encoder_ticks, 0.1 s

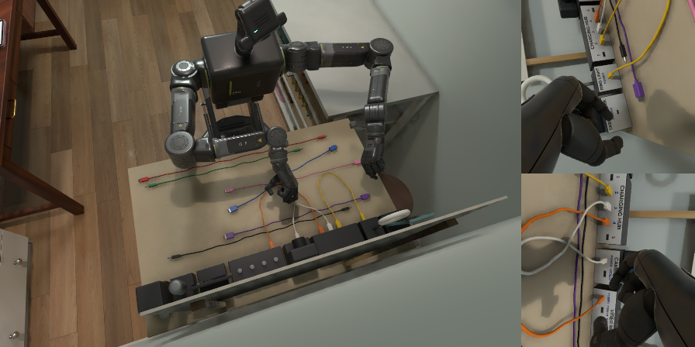R joints 107 16 -87 102 35 -91 29, 610 -21 81, 48 -54 -69, 76 65 3, 26, tips 16 15 110, 17 69 108, 7 43 74, -10 40 66, -21 39 59. L joints 125 76 -108 110 64 -36 -28, 615 374 87, 66 41 -63, -52 85 1, 14, tips 15 -27 124, 15 -67 126, 6 -44 75, -10 -40 66, -21 -39 60. Torso joints 131. Base. Camera 896 -228 997, -39 18 -90, 30 95 6
3267,2228,1053,3209,2450,1015,2374,26,16,15,110,17,69,108,7,43,74,-10,40,66,-21,39,59,3472,2914,817,3303,2778,1633,1735,14,15,-27,124,15,-67,126,6,-44,75,-10,-40,66,-21,-39,60,131,0,0,2048

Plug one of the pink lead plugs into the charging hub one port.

3266,2239,1060,3243,2459,926,2426,17,17,24,106,17,67,108,7,43,73,-10,41,66,-22,39,59,3457,2903,835,3369,2609,1515,1963,13,15,-27,124,15,-67,126,6,-43,74,-10,-41,66,-22,-40,60,131,0,0,2048
